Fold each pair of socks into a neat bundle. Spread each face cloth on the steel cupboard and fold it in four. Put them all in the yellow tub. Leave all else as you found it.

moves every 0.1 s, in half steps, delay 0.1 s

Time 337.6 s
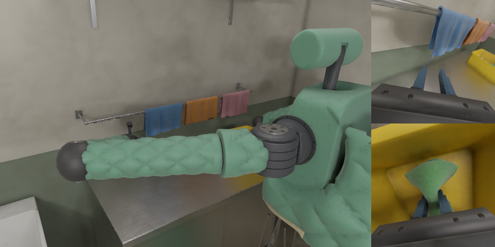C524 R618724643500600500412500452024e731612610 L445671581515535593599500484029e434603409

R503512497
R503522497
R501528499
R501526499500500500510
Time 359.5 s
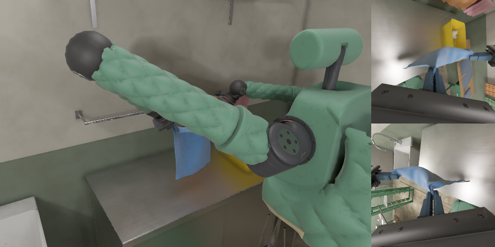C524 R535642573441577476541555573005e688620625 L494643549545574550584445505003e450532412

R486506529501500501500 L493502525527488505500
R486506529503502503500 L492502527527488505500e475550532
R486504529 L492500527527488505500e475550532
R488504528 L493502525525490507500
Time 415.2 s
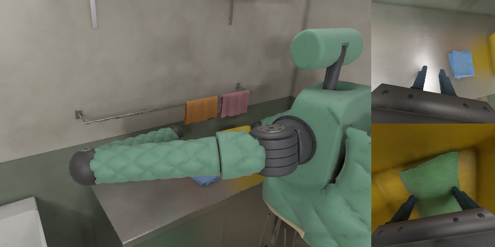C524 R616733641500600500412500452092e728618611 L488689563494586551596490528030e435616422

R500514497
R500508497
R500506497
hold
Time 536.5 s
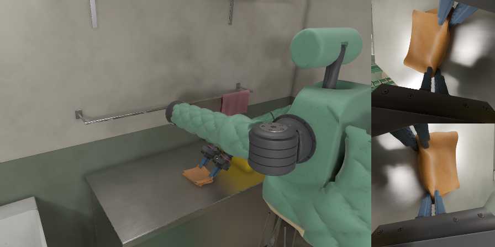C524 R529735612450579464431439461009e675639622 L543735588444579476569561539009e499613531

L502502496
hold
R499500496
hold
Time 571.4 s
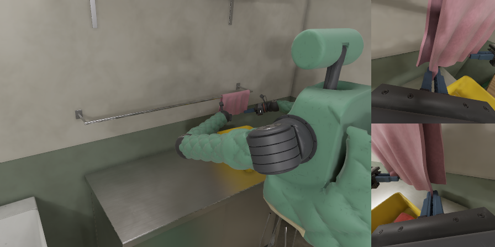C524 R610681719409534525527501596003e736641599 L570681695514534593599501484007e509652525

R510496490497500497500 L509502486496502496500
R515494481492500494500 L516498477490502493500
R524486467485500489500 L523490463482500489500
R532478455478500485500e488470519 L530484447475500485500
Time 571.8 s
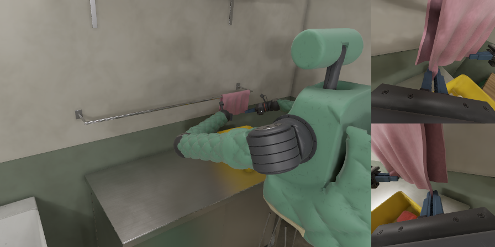C524 R612681717410538523527504596003e738639599 L571680692516537591599496484007e507650525

R536474448472500482500e491460519 L536480439471502483500
R536470445472500482500 L535476438470502482500
R535470446471498480500 L534474439470502482500
R533466448471498480500 L532470440470502482500
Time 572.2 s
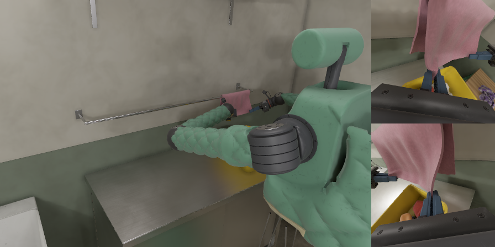C524 R618675706416553515528518594003e746622598 L577675681522552583597480487007e500641524

R532460446474500483500 L531464439471502483500e499458514
R532454443476500486500 L529456437475502485500e499462514
R528446442481500488500 L528448439478502488500
R525442442481498488500 L524444440479502489500
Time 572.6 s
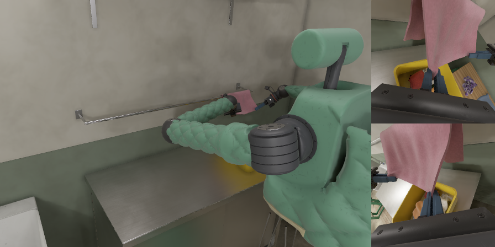C524 R625665694424565503532533589003e754608594 L584665667530564571593465492007e493630523

R523440443482498489500 L521442443482500489500
R522442444482500489500 L518442443481500488500
R521442446482500489500 L518442443481502488500e504482507
R521442443481498491500 L516442441481502488500e501476507
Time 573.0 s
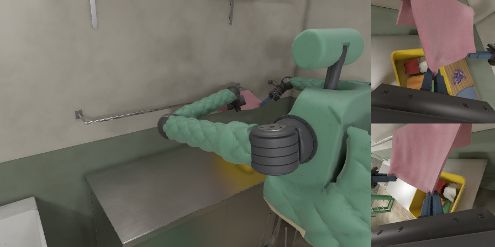C524 R630653683430571494535541584003e758599589 L588653656536570561590457497007e489624522

R519446438482498489500 L518446440482500489500e501484504
R521450437483500491500 L520450436483500491500
R522450433488500492500 L521452431488502492500
R521454431490500495500 L517456430490502495500
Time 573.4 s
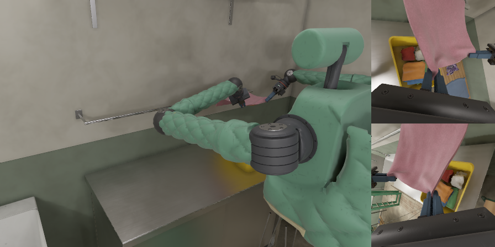C524 R634642670435575485538548579003e763591584 L592642643541574553587450502007e485619520

R518456429490500495500 L516458428490500495500
R517458430490500495500 L516458428492500494500
R516460428493498495500 L516462428492500494500e490498493
R514462427493498495500 L513464428490500495500
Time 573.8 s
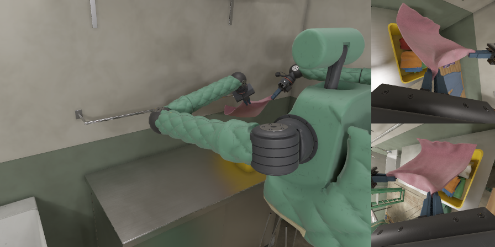C524 R638633655438576481540551576003e769581576 L595633628544575549585447505007e480616517

R514466430492500497500 L513466428492500497500
R514470433492500497500e492518512 L511472433493502495500
R511478447494500497500e488528522 L509480448494502497500
R506486465496498498500e482538536 L507488466496500498500
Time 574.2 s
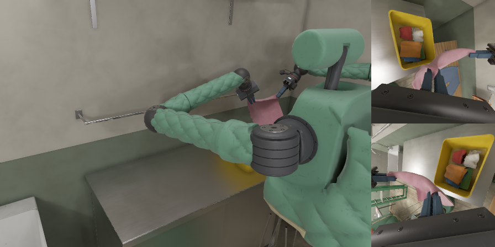C524 R640628643440577478542554573003e772575570 L597627616546576545583445507007e477614514

R503494483e478544544 L503494483
R502502493499500499500e476544547
Re474542549
hold
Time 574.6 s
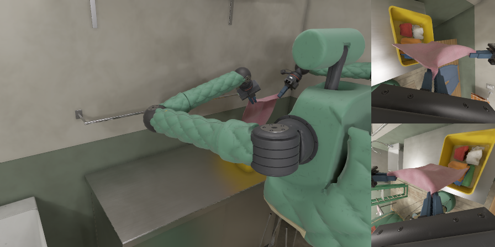C524 R640627640441577476542554573003e773574568 L598627613547577544583445508007e476614513

hold
hold
R503498494
R502498496 L500496494
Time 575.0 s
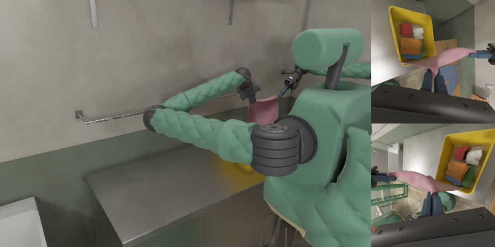C524 R640626640441577476542554573003e773574568 L598626613547577544583445508007e476613513

hold
R499498496
hold
hold
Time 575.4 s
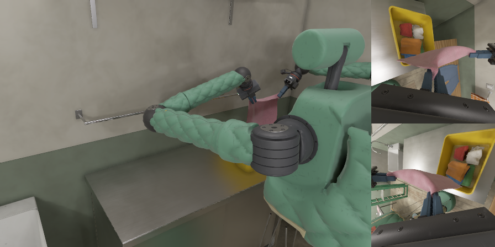C524 R640626640441577476542554573003e773574568 L598626613547577544583445508007e476613513

L500498494
hold
hold
hold
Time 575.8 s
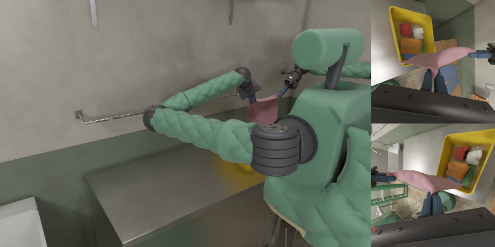C524 R640626640441577476542554573003e773574568 L598626613547577544583445508007e476613513

hold
hold
hold
hold
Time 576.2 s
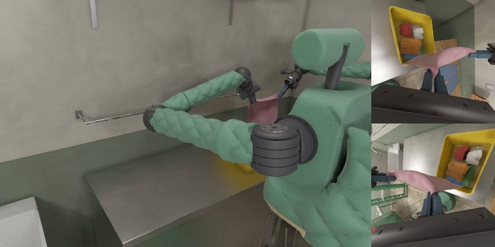C524 R640626640441577476542554573003e773574568 L598626613547577544583445508007e476613513

hold
hold
hold
hold
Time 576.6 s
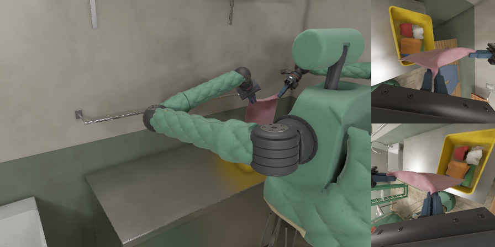C524 R640626640441577476542554573003e773574568 L598626613547577544583445508007e476613513

hold
hold
hold
hold
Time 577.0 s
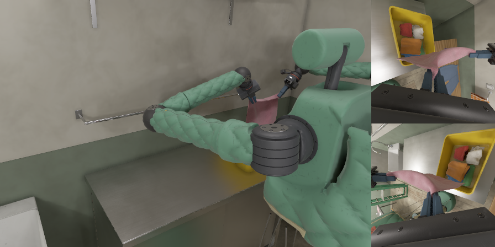C524 R640626640441577476542554573003e773574568 L598626613547577544583445508007e476613513

hold
hold
hold
hold
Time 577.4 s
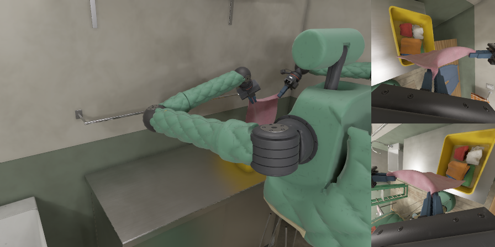C524 R640626640441577476542554573003e773574568 L598626613547577544583445508007e476613513

hold
hold
hold
hold
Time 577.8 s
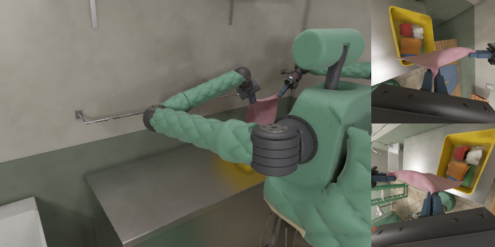C524 R640626640441577476542554573003e773574568 L598626613547577544583445508007e476613513

R497500494 L496500496
R492498494 L489498494
R479498492 L476498492
R466496490 L466498490
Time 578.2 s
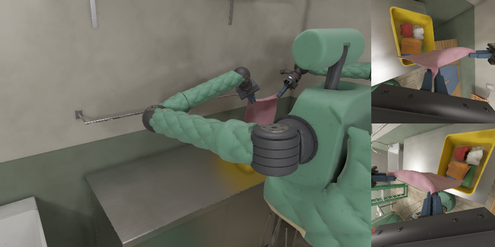C524 R639626640441577476542554573003e773575569 L596626613547577544583445508007e475613513

R454496488 L454500488
R445496485501500501500 L445498485
R438496483 L436498483501500501500e469514463
R433496483 L433498480e466510460
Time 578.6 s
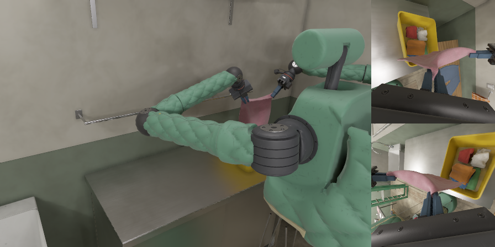C524 R626626638441577476542554573003e768582577 L584625610546577544583445508007e467614504

R429498482500500503500 L429500479
R430498480 L430500480
R431498479 L429498482501500501500
R431500479501502501500 L430500480
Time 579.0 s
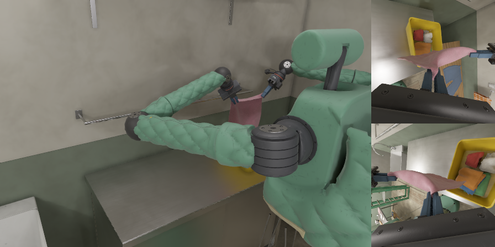C524 R613625635440577476541555573003e762592585 L570625607546577545583445508007e461615496

R431498479e416594577 L431500479
R431498479501500501500e412584576 L432500476
R432500476501500501500e407586573 L430502475501500501500
R430502475503500503500e405580568 L430504475
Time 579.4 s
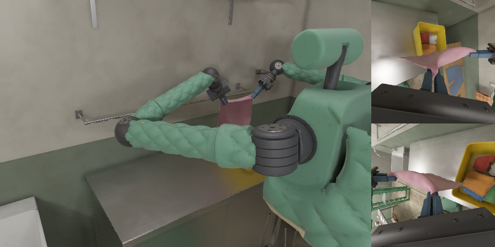C524 R598626631440576477541554573003e752604595 L555626603546577545584446507007e453616484

R433504475e406576563 L430504475501500501500
R433504472e401572561 L432506473
R432506473501500501500 L432506473501500501500
R433506475 L432508473
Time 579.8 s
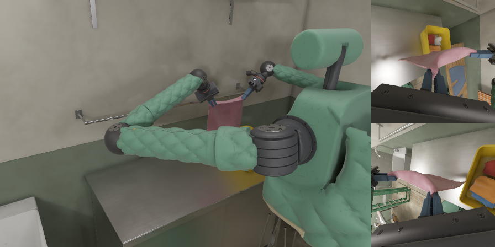C524 R581627625439576478540554574003e737616606 L538627597545576546584447506007e446618469

R432510476501500501500 L430510475501500501500e486520458
R429512476 L432510476e487520460
R430510480503502503500 L431512479503500500500e491518467
R430512483 L430514483
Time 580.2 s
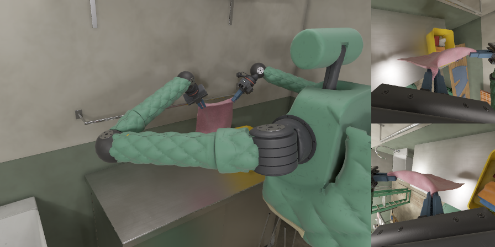C524 R568629621439576478540553575003e726622611 L525629593545576547584447506007e443619460

R431514487 L428516487501498501500
R432516492501500501500 L431516493
R431520496 L429520494501500501500
R431522499501500501500 L432522497
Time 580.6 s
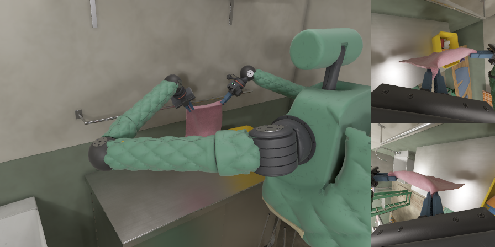C524 R551633619438576479540553575003e707630618 L508633591544576548585447505007e440622448

R433522502 L431526502501500501500
R432526503503502500500 L432528503503500503500
R437528506504502502500 L436530505
R437530509 L437532509e508520514
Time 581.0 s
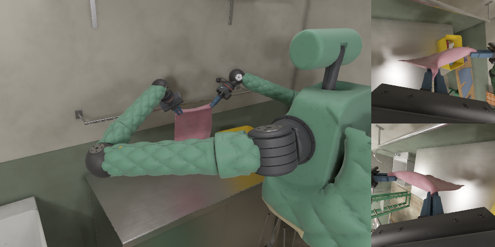C524 R538638620438576480540552576003e696634620 L495638592544576549585448504007e439624444

R440536512 L439534513501498501500
R444538516501500501500 L441538516
R447544519 L447546519501500501500
R452546522 L454548521
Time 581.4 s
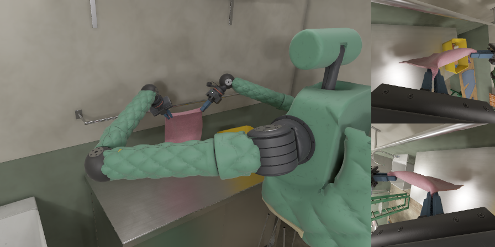C524 R524647624437575481539552576003e682641621 L481647596543576549586448504007e440627442

R462548521e432526500 L462548521
R471546519 L470546517
R478540515 L478542515
R485530511 L484530512
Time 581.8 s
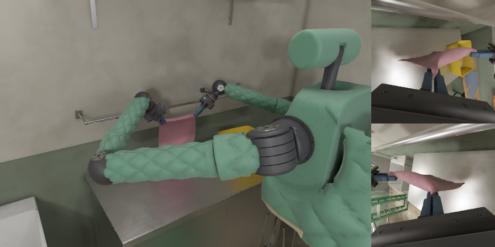C524 R516657628437575481539552576003e676644621 L473658601543576549586448504007e441632444

R491520508 L491520508
R496512504 L496514504
R499506501
hold
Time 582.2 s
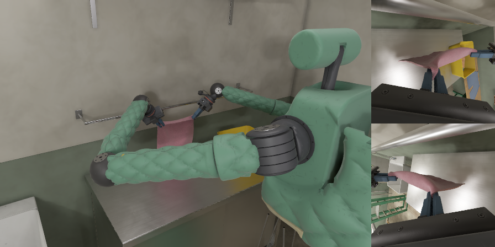C524 R515660630437575481539551576003e675645620 L472661602543576549586449504007e442633445

hold
hold
hold
hold
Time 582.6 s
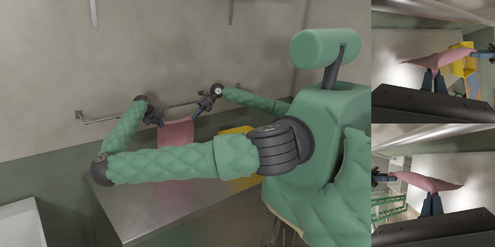C524 R515660630437575481539551576003e675646620 L472661602543576549586449504007e442633446

R500500500 L500500500
hold
R499500499 L500500500
hold
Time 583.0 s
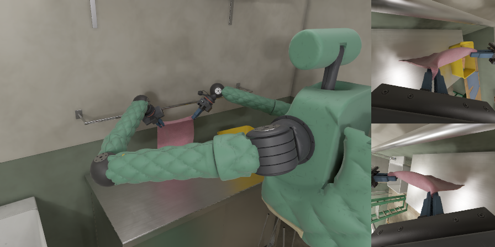C524 R515661630437575481539551576003e675646620 L472661603543576549586449504007e442633446

hold
hold
hold
hold
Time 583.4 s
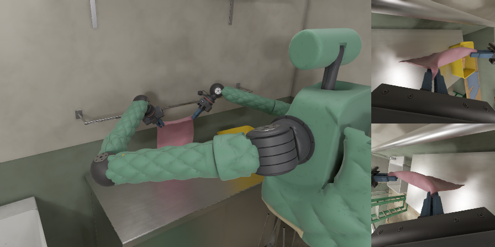C524 R514661630437575481539551576003e675646620 L472661603543576549586449504007e442633446

hold
R505504493 L503504492e511508533
R508508488 L508508488
R514514479497500500500 L512514478499500499500
R520522471494500497500 L518522470496500496500
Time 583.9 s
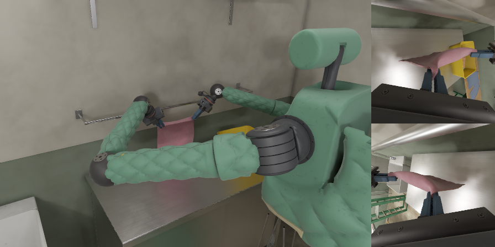C524 R515662629437575481539552576003e676647620 L473662601543576549586449504007e441633444

R523530466493500495500 L521528464494500497500
R526534460493500495500 L523532460494500497500
R526536457493500495500 L526534457493500495500
R526538457493500495500 L526538457493500495500
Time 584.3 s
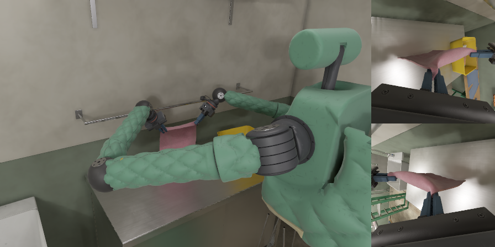C524 R521668622439576478540554574003e681649618 L477668594545576546584446507007e441637438

R524538458493500495500 L526536460494500497500e508522509
R526538460494500497500 L524538458493500495500e508522509
R526538460494500497500 L526538460493500495500e511526509
R526540460493500495500 L526540460493500495500e511528509
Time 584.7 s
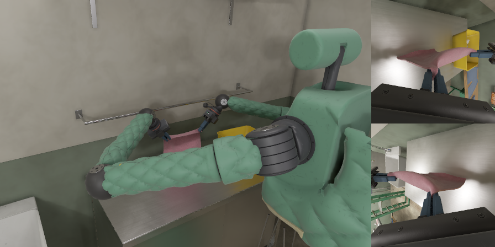C524 R526676613442577474542556572003e686653615 L483676585547577543582444509007e441639432

R524540458493500495500 L526540460494500497500
R524542458493502495500 L524542458494500497500
R524540461493502495500 L526540460493500495500
R524538461493500495500e488520492 L523538463493500495500
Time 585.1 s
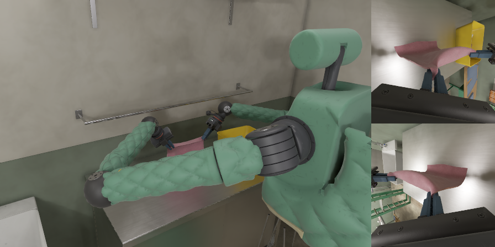C524 R531685605444578471544558569003e691656613 L488685577549577540581442512007e442642427

R526540460493500495500e489520491 L524542458493500495500
R526540460494500497500e490524490 L523538460494500497500
R524540461494500497500e488526490 L524540461494500497500
R524540461493500495500 L526540460493500495500
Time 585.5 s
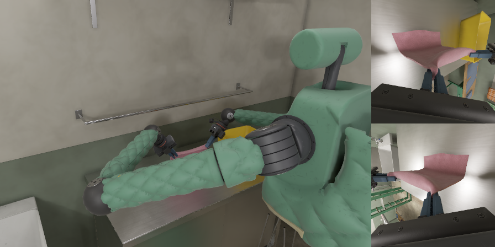C524 R536692598446578468546559566003e694657611 L493692570552578536579441514007e442644422

R526540460493500495500 L524540461493500495500
R526540460493500495500 L524542458493500495500
R526540460493500495500 L526538460494500497500
R526538460494500497500 L526538460494500497500
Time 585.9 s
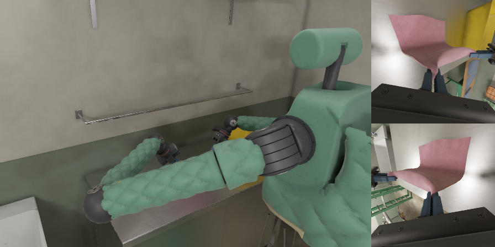C524 R541701589449578464548561563003e699660608 L498701561555577532577438518007e444648416

R526540457494500497500 L526540460494502497500
R524540458493500495500 L524540458494502497500e508520509
R526540460493500495500 L526540460493500495500
R526540460493500495500 L524540458493500495500
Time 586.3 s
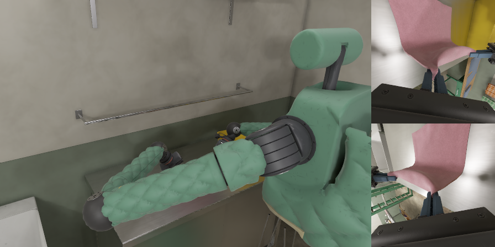C524 R546709582451578461549562561003e702663606 L503708554556577529576437519007e445650413

R526538460494502497500 L526538460494500497500
R526538460494502497500 L526538460493500498500
R527538459493500495500 L527540459493500495500
R526538460493500495500 L527538459493500495500
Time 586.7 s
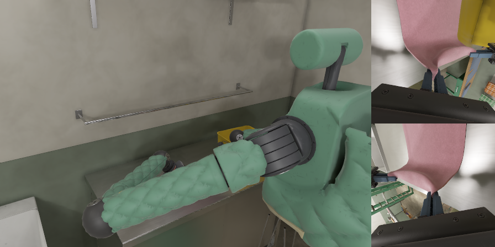C524 R552718572453577457551564558003e707666602 L509718545559577525574436523007e446653407

R526540457493500495500e488520492 L526540457494500497500
R526538457494500497500 L524536458494500497500
R527536459494500497500 L526538457493500495500e508518506
R529538457493500495500 L529536457493500495500
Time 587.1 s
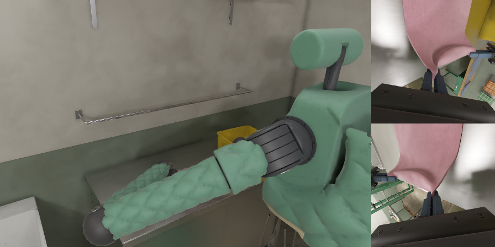C524 R557725565455576454552565555003e709668600 L514725537561576522572435525007e448655403

R527538456493500495500 L529536457493500498500
R526534457493500495500 L529534457493500498500
R526530460493500495500 L526532460494500497500
R523526466 L521526464494500497500
